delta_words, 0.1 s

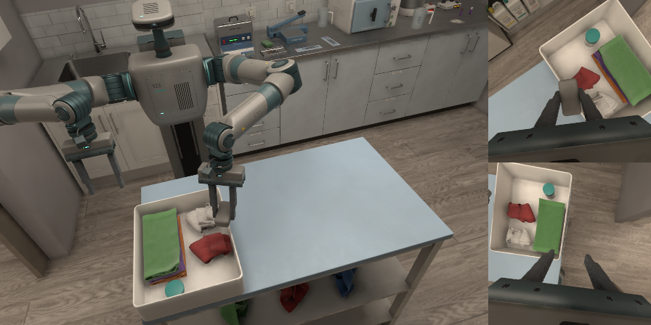R -472 654 669, 4 99 -16, -97 0 -26, 76. L -117 749 617, -5 97 -23, -98 -1 20, 45. Base. Camera 1761, -5 66 75, 100 7 0

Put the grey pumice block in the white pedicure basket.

R left 12 up 4 away 17 tipaway 1 L left 21 down 7 near 62 tipnear 1 ccw 12 close 3 B500500500
